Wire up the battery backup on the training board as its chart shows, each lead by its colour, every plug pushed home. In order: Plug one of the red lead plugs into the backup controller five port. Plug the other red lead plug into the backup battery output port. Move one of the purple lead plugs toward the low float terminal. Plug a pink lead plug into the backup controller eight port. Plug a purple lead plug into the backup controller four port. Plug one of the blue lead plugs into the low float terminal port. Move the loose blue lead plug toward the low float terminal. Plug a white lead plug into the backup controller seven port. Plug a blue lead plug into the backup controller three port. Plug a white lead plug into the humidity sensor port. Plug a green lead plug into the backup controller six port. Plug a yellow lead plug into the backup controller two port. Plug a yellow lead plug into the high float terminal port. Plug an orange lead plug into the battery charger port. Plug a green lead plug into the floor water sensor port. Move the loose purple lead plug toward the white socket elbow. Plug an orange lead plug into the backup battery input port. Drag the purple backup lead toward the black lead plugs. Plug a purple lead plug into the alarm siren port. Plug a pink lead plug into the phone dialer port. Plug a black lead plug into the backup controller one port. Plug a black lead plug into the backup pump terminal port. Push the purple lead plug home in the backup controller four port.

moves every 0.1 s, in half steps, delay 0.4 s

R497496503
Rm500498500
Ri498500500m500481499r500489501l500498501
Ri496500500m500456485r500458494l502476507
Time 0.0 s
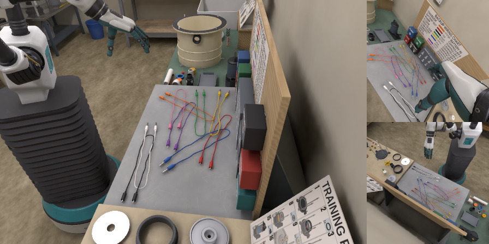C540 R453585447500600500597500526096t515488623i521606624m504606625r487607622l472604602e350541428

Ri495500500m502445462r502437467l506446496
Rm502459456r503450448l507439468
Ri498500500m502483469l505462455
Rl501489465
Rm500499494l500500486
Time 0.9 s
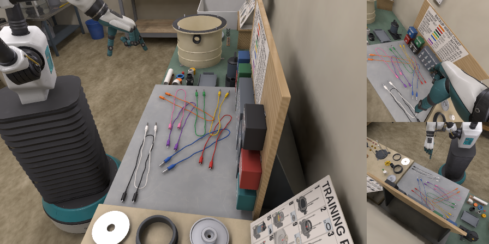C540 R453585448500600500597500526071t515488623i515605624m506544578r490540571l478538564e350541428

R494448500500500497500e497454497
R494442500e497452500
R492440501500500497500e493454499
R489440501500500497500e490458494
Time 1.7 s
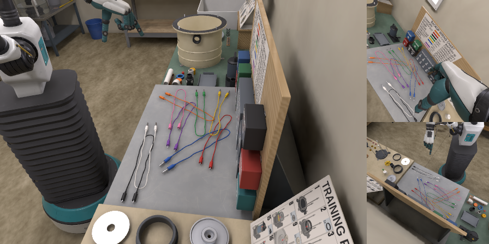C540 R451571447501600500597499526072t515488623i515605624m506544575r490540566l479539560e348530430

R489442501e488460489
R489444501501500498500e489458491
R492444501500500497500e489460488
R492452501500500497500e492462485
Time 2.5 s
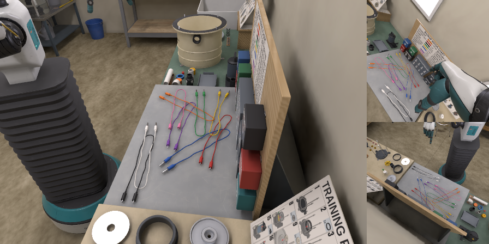C540 R447548446506600501596494526072t515488623i515606624m506544575r490540566l479539560e342511428

hold
hold
B501499500
B506496502
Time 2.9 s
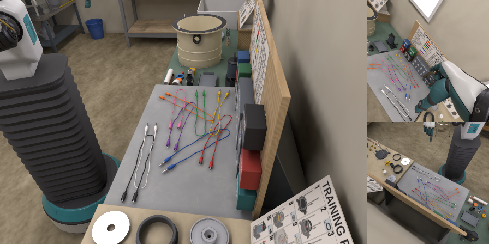C540 R446546446506600502596494526072t515488623i515606624m506544575r490540566l479539560e342506427

B514491505
B524484508
B533478511
B541473513
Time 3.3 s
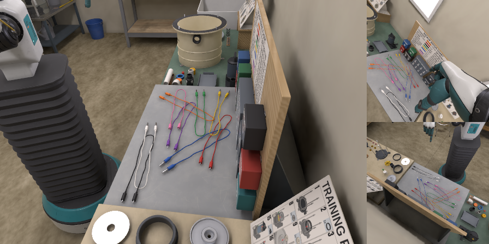C540 R447545446506600502596494526072t515488623i515606624m506544575r490540566l479539560e342507427

B546470515
B550468516
B549468517
B547470516
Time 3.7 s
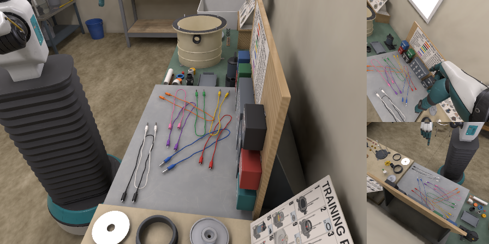C540 R460545445506600502596493528072t515488623i515606624m506544575r490540566l479539560e354507424

B544472515
B538476512
B530480510
B521486507
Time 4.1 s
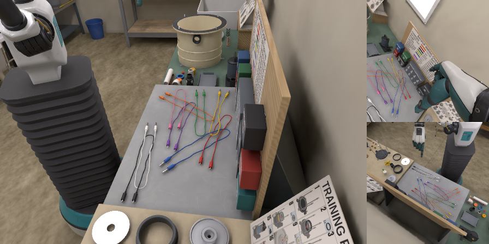C540 R487546444506600502594494532072t515488623i515606624m506544575r490540566l479539560e379507418

B510493504
hold
hold
hold
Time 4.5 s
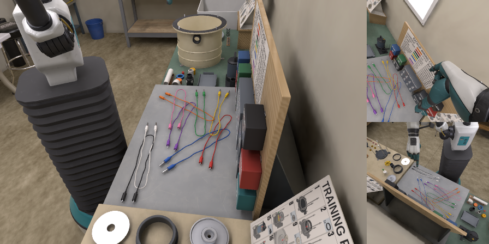C540 R506546445505600502593494536072t515488623i515606624m506544575r490540566l479539560e400506415

hold
hold
hold
hold
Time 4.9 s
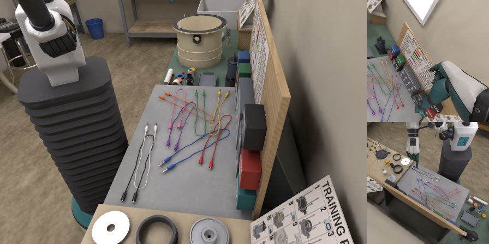C540 R506545445506600502593493536072t515488623i515606624m506544575r490540566l479539560e403506414

hold
hold
hold
hold
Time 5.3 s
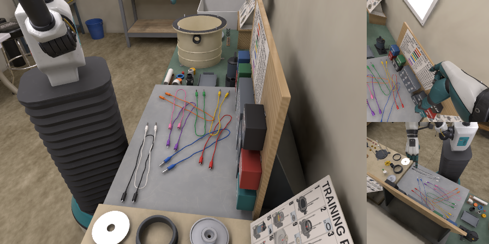C540 R507546444506600502593494536072t515488623i515606624m506544575r490540566l479539560e405507414

R503502500
R504508498499500502500
R505516494499498504500
R506526490499498504500
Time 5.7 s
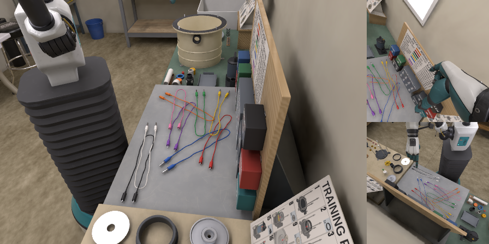C540 R507545445506600502593494536072t515488623i515606624m506544575r490540566l479539560e404506415

R509534487499498504500
R512544484498496506500
R513554482496496507500
R514564481498494509500
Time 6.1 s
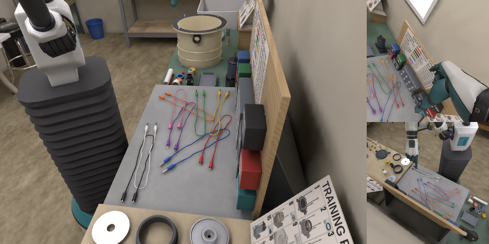C540 R508548443504600502593496537072t515488623i515606624m506544575r490540566l479539560e406507413

R516574479498494509500
R516582479496494510500
R514588481496492510500
R512596484496492510500
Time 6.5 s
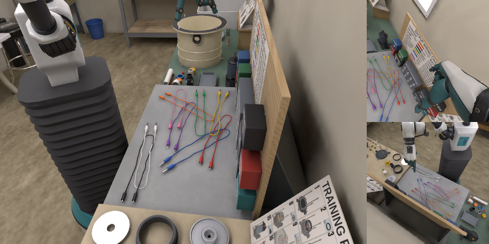C540 R510558439500600500592500539072t515488623i515606624m506544575r490540566l479539560e410513407

R508602485498492509500
R505608488498490509500
R504610493498490509500
R500612497498490509500
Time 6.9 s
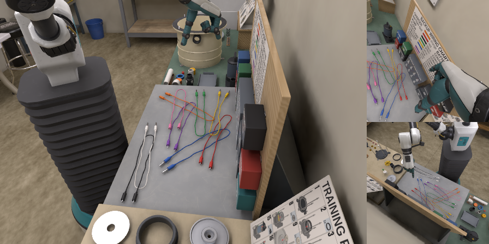C540 R513576434492600499590507544072t515488623i515606624m506544575r490540566l479539560e418523399

R495612503499492507500
R491614508499492504500
R487614512500492503500
R483612517502492504500
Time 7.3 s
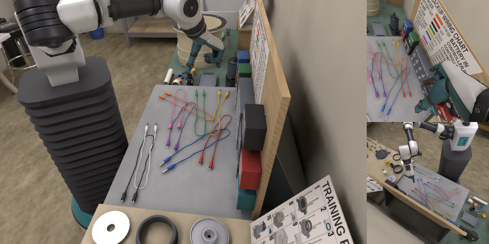C540 R514599432486599497586514549072t515488623i515606624m506544575r490540566l479539560e425540391

R482606521502492504500e499600492
R478598526502494501500e500594497
R475594529502496501500e487604499
R475584529503496500500e482600505
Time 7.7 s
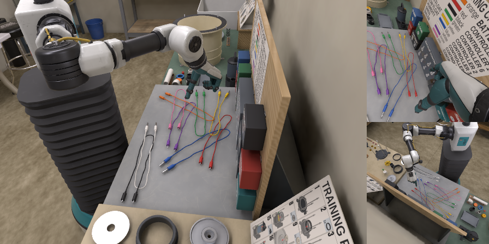C540 R512623433482598497582517554072t515488623i515606624m506544575r490540566l479539560e429564384

R471584530
R474570530503498500500
R472564532504500498500
R474556530504500498500
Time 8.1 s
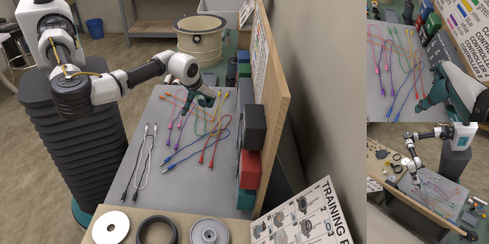C540 R507643438481598497580517558072t515488623i515606624m506544575r490540566l479539560e429584383

R474550530
R476542527503500500500
R479534524503502497500
R482528521
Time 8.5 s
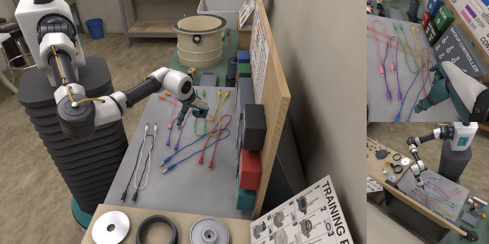C540 R502658443481598500579515559072t515488623i515606624m506544575r490540566l479539560e425603386

R484522518501502498500
R490516515
R492510509
R496504507
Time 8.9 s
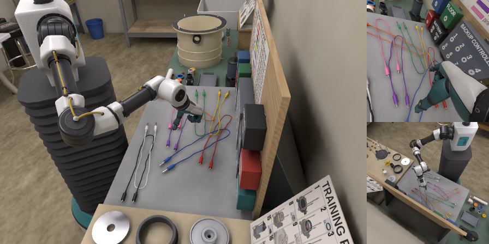C540 R497667448482598502580513559072t515488623i515606624m506544575r490540566l479539560e420615389

hold
hold
R499498502
hold
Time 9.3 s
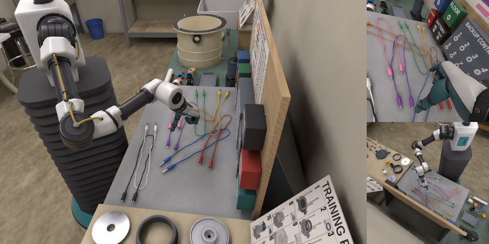C540 R495671450482598502580513558072t515488623i515606624m506544575r490540566l479539560e417622392

R501498498500502500500t500505501i500495501
R513494485500514500500t500512501i500489501
R529494464499528502500t500513501i500486501
R547502437497544500500t500511498i500486493
R561510418494554498500t500510492i500488488
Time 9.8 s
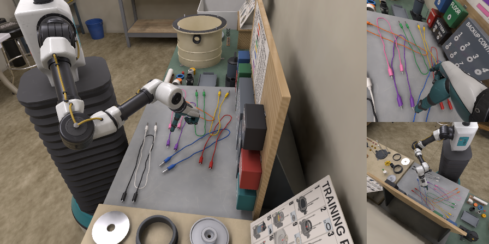C540 R495671451482598503580513558071t515488623i515605624m506544575r490540566l479539560e416622393

R562524408493558496500t500508491i500495492
R559532405492560493500t500503494i500498494
R547532398495560488500t500503496i499500500
R537524394500554484500t500504499i500496498m500500499r500500499l500500499
